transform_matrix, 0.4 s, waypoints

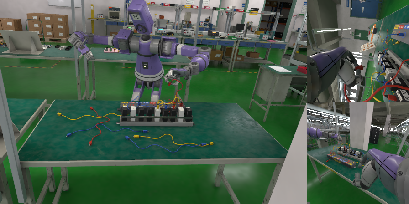R 423 -294 268, -16 56 -81, 81 55 22, 9, tips 17 30 106, 18 64 108, 6 44 74, -10 40 66. L 634 306 242, 83 -14 -54, -13 90 -42, 2, tips 19 -34 106, 19 -57 107, 6 -45 63, -10 -43 56. Base. Camera 1934 471 692, -90 -18 -40, -22 97 7
right matrix: -0.570 0.806 -0.161 0.423 0.619 0.550 0.561 -0.294 0.541 0.220 -0.812 0.268; gripper: 0.009; thumb: 0.017 0.030 0.106; index: 0.018 0.064 0.108; middle: 0.006 0.044 0.074; ring: -0.010 0.040 0.066
left matrix: -0.542 -0.126 0.831 0.634 -0.417 0.899 -0.136 0.306 -0.730 -0.420 -0.539 0.242; gripper: 0.002; thumb: 0.019 -0.034 0.106; index: 0.019 -0.057 0.107; middle: 0.006 -0.045 0.063; ring: -0.010 -0.043 0.056
base: 0.000 0.000 0.000

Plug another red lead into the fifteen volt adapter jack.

right index: 0.017 0.065 0.108
left matrix: -0.468 -0.085 0.880 0.662 -0.184 0.983 -0.003 0.366 -0.864 -0.164 -0.476 0.224; gripper: 0.000; thumb: 0.019 -0.041 0.103; index: 0.020 -0.049 0.103; middle: 0.006 -0.044 0.063
